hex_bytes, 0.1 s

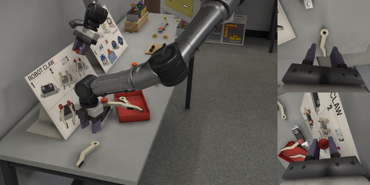R -254 607 1446, -44 84 -31, -82 -24 53, 28. L -179 790 1137, 0 100 2, 82 1 -57, 44. Base. Camera 898, 0 49 87, 100 -1 0

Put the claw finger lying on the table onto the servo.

800800800800800800FFF7F48058D080080080087D800800800
